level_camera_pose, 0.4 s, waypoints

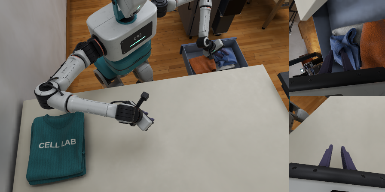R 3 881 341, 31 91 29, 68 0 -74, 30. L 531 1115 886, 75 64 13, -64 76 -11, 26. Base. Camera 1871, -2 89 46, 100 2 0
R501720335531591529568500426030 L633779472575564513436576489026 B500500500

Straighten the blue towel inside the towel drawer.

R501720335531591528567499426030 L633779472575564513436576489018
